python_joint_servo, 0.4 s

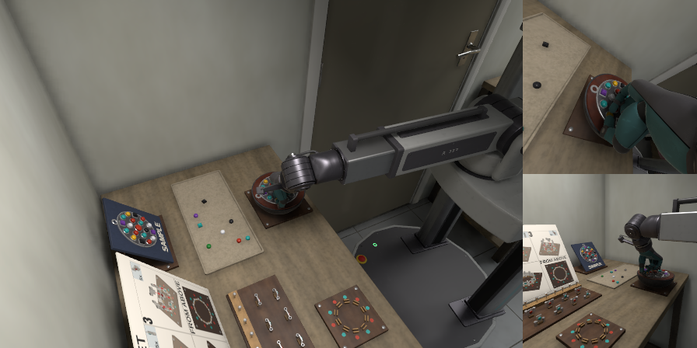R joints -1 89 104 -34 -93 96, 638 -92 57, 1 5 -100, -9 -99 -5, 0, tips 18 37 103, 20 58 102, 7 33 76, -8 30 69, -17 31 61. Torso joints 592. Base. Camera 882 548 828, -21 -69 -69, -96 29 0
arm.servo_j([-0.015, 1.555, 0.104, -0.591, -1.616, 1.672])
arm.gripper.move(0.000)
arm.move_thumb(0.018, 0.037, 0.103)
arm.move_index(0.020, 0.058, 0.102)
arm.move_middle(0.007, 0.033, 0.076)
arm.move_ring(-0.008, 0.030, 0.069)
arm.move_little(-0.017, 0.031, 0.061)
torso.move(0.592)
base.move(0.000, 0.000, 0.000)

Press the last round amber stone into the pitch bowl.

arm.servo_j([-0.015, 1.562, 0.103, -0.590, -1.623, 1.667])
arm.move_thumb(0.017, 0.036, 0.104)
arm.move_index(0.019, 0.058, 0.103)
arm.move_ring(-0.008, 0.030, 0.070)
arm.move_little(-0.018, 0.031, 0.061)
